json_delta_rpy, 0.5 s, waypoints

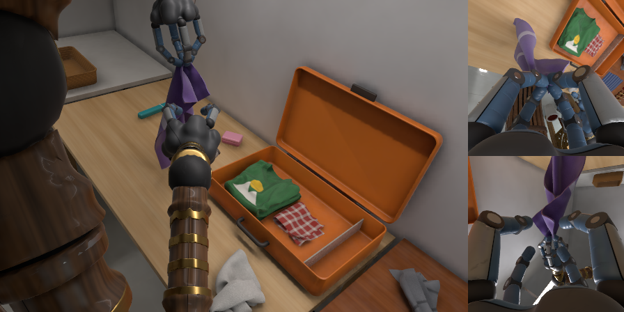R 512 93 343, 56 80 -23, -50 54 67, 70, tips 0 -45 179, 45 0 179, 0 45 179, -45 0 179. L 614 283 419, 7 -24 -97, 95 -26 14, 10, tips 0 15 174, 8 2 171, -3 -15 174, -15 3 174. Base. Camera 69 -548 850, 54 58 -61, 77 -63 8

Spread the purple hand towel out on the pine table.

{"right": {"position": {"x": -0.5, "y": 6.9, "z": 6.0}, "rotation": {"roll": 3.2, "pitch": -1.2, "yaw": -1.3}, "thumb": {"thumb_x": 0.0, "thumb_y": 0.1, "thumb_z": 0.6}, "index": {"index_x": 0.3, "index_y": 0.0, "index_z": 0.2}, "middle": {"middle_x": 0.0, "middle_y": 0.4, "middle_z": 0.2}, "ring": {"ring_x": -0.3, "ring_y": 0.0, "ring_z": 0.1}}, "left": {"position": {"x": 6.1, "y": 1.5, "z": 5.1}, "rotation": {"roll": -0.3, "pitch": -1.1, "yaw": -4.5}, "grip": 0.00, "thumb": {"thumb_x": 0.0, "thumb_y": -12.3, "thumb_z": -7.8}, "index": {"index_x": -15.0, "index_y": -2.5, "index_z": -11.4}, "middle": {"middle_x": 3.5, "middle_y": 23.4, "middle_z": -15.5}, "ring": {"ring_x": 23.6, "ring_y": -3.1, "ring_z": -15.6}}, "base": {"forward": -0.1, "left": 0.2, "turn_left": 0.0}}
